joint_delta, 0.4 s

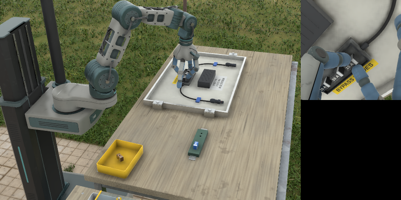R joints 2 -44 22 92 -2 67 -131, 521 272 37, -2 0 -100, -100 9 2, 11, tips 0 -14 155, 98 0 156, 0 16 156, -97 0 156. Torso joints 526. Base. Camera 809 -1336 898, -23 82 -52, 97 25 -4

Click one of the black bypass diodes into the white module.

R496505492487499522500505t500496501i505500497m500505500r495500498 B500500500
